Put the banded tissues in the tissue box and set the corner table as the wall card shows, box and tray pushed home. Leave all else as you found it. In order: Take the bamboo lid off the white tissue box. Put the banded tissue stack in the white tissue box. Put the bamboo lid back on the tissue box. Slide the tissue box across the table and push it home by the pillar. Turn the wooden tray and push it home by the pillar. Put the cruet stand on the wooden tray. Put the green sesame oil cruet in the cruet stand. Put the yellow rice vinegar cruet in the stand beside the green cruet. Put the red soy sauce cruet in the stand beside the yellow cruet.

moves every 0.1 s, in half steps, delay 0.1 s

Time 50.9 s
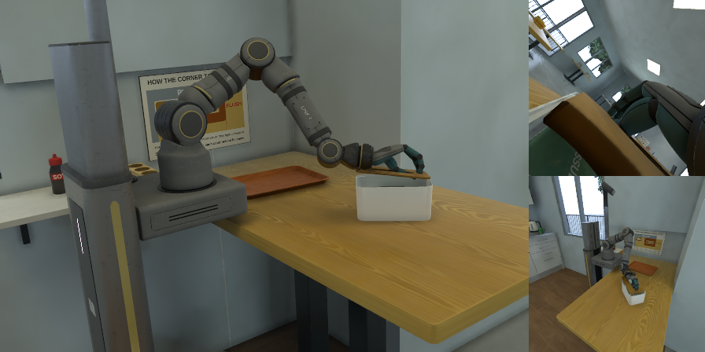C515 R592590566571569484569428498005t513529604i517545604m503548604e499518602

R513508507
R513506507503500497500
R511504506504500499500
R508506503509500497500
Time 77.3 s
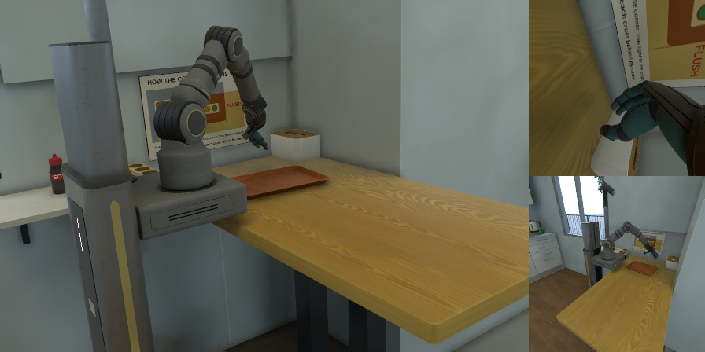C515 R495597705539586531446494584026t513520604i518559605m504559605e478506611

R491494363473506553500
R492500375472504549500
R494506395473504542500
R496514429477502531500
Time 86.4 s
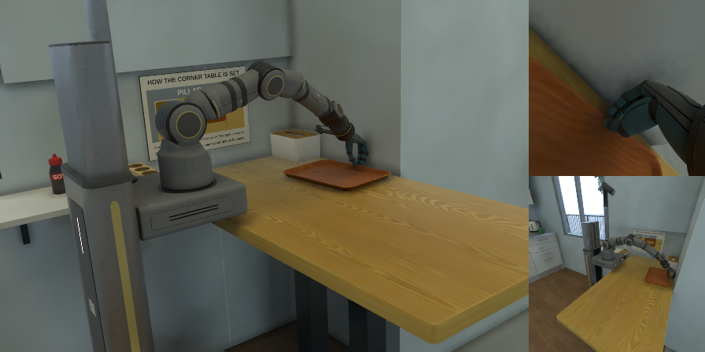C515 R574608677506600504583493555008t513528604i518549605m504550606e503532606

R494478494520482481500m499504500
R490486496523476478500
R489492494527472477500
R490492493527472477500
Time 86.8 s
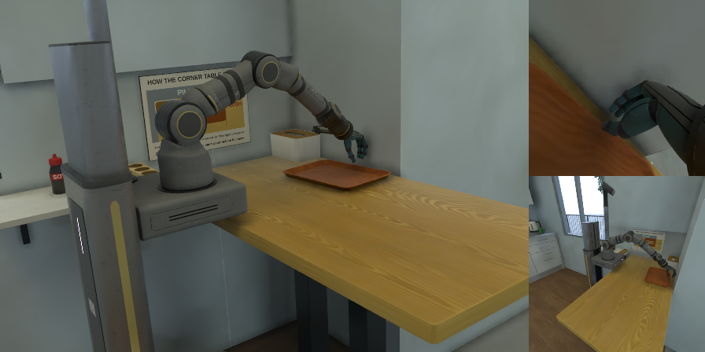C515 R573605677516597517575477562018t513524605i518554605m503555605e500524605

R495490491529472475500e466496540
R495488491528474474500
R495490491528474474500
R496492493528474474500
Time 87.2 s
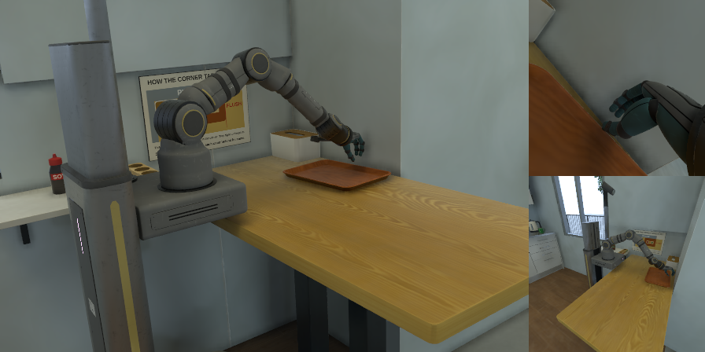C515 R572603676525590535559457568018t513524605i518554605m503555605e494522612

R496492493526474475500
R496494493525476477500
R497494494520482484500
R496498496516486488500
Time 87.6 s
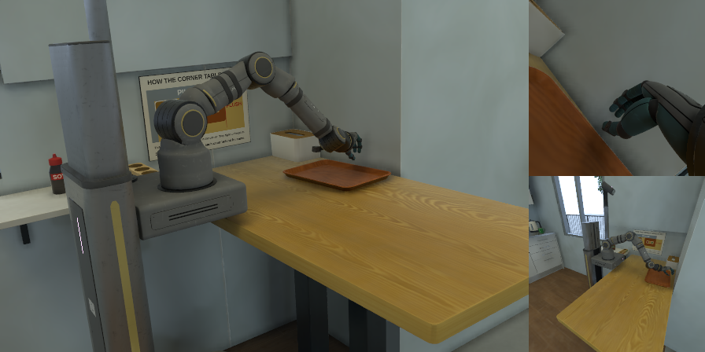C515 R572602675531579552542439567018t513524605i518554605m503555605e496525611

hold
hold
R500498500
hold
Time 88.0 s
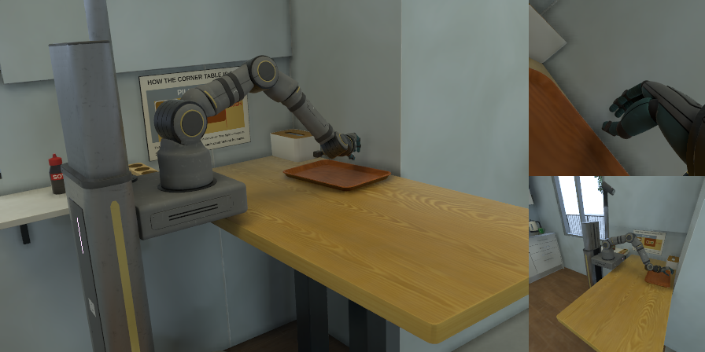C515 R571601675532575558536434566018t513524605i518554605m503555605e498528610

hold
R499508496t500506500i500497501m500495500
R496518493
R493526490i500496500m500494500
R492528488t500505500i500493500m500494500
R492530488t500505500m500494500
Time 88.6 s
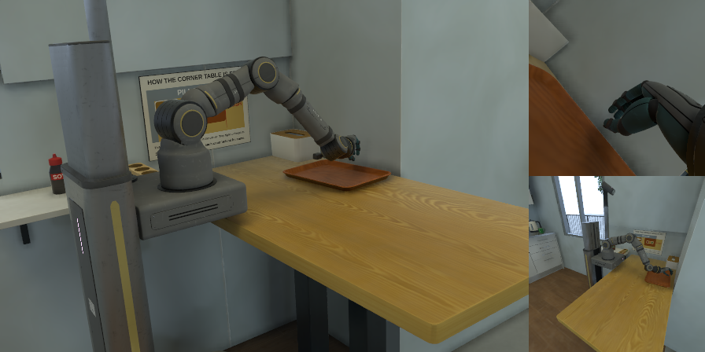C515 R571604675532575558536434566009t513529605i518552606m503550606e499529610

R492530488t499505500i500494500m500494500
R493528490t499505500i500494500m500495500
R496528493t500504499i500496499m500498499
R504520502t501508497i499493497m500497498
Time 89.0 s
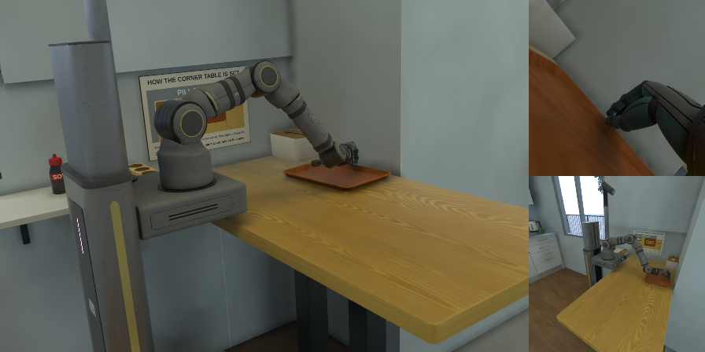C515 R569609673532575558536434566000t513534605i518545606m503543606e500531610

R512512510t501506498i499495498m500498499
R522506518t501505499i500498499
R526502522
R526500525t501504499
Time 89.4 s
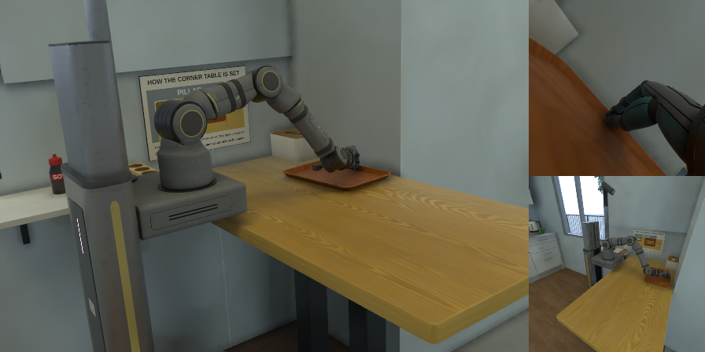C515 R571612674531575558536434566000t512534605i517541605m503541605e501535611

R528500526i500501500
R525500526t501503499
R524500522
R515498516t501504499
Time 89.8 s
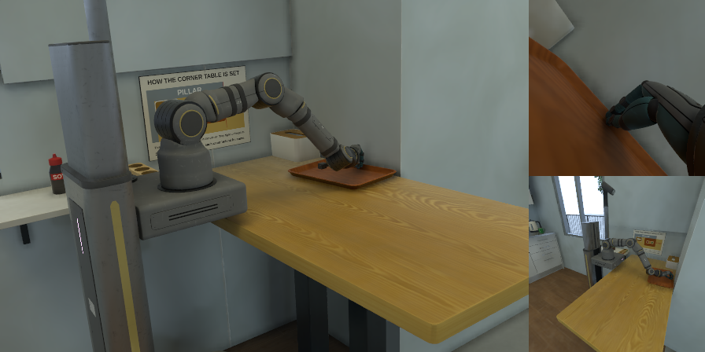C515 R575612678531575558536434566000t512534605i518541605m503541605e502540611

Rm500501501
hold
hold
hold
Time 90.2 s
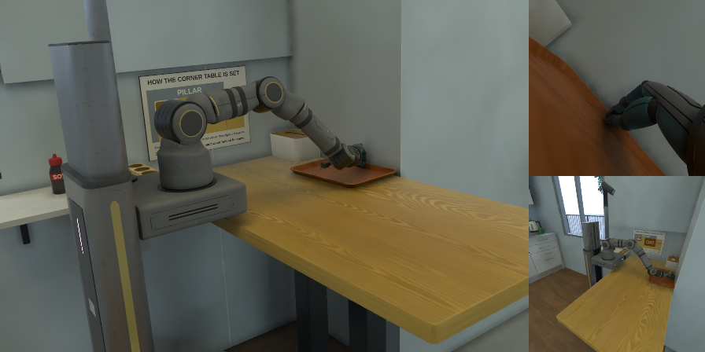C515 R577612680531575558536434566000t512534605i518541605m503540604e502542611

R501500499
R504500502t500503498
R508500503t500503499
R511500506t501504499
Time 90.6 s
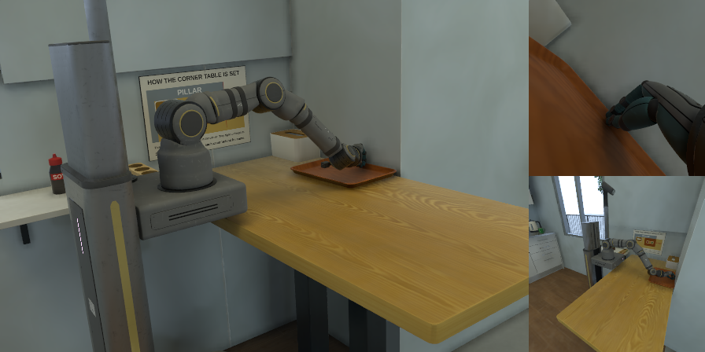C515 R578612681531575558536434566000t512534605i518541605m503540605e502542611

R511500506t501505498i500500499m500501500
R511500506
R511500506
R513500507t501506498
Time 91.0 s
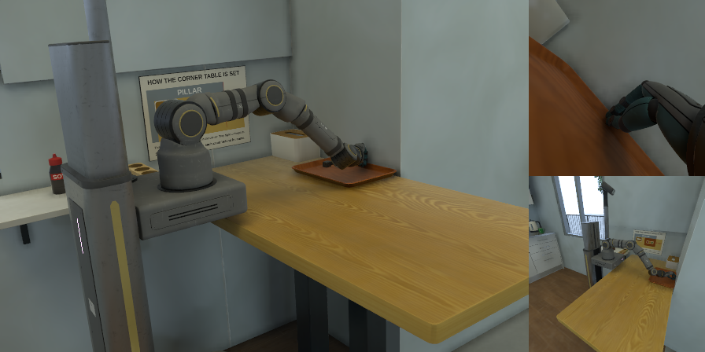C515 R579612682531575558536434566000t512533604i518540605m504538603e502544611

R515502507m500503502
R515502507t500506498
R500502497t500508498i500499500
Rt500512497i500497499m500504503
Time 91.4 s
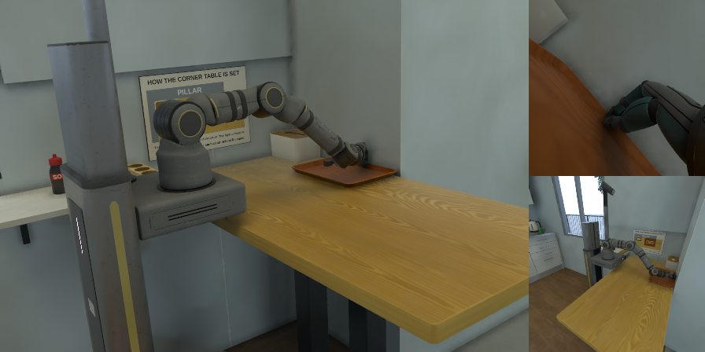C515 R580611682531575558536434566000t513532605i518540605m504535601e503545610

R499504499
hold
Rt500507498i499497499m500503502
hold
hold
Rt500504499i500499500m499504503
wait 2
Rt500503499
Ri500499500
hold
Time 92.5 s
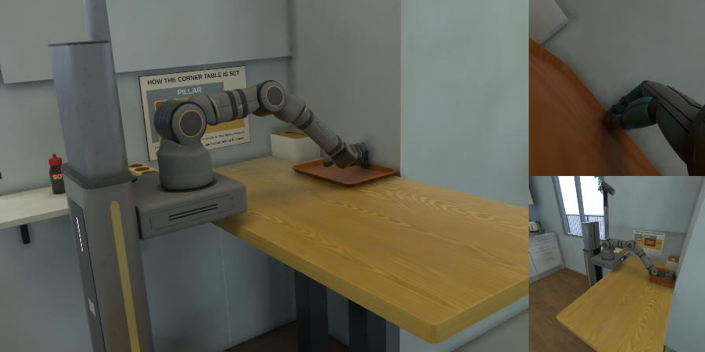C515 R579611682532575558536434566000t513534605i518542606m504537602e503544610

hold
Rt500504498
hold
Ri499498499
Rt500505498i499497498
R499500496t499501500i500501500m499508504
R492490491499500501500t499485502i501517503m499519505
R479470484499498501500t499466501i501533502m498535505
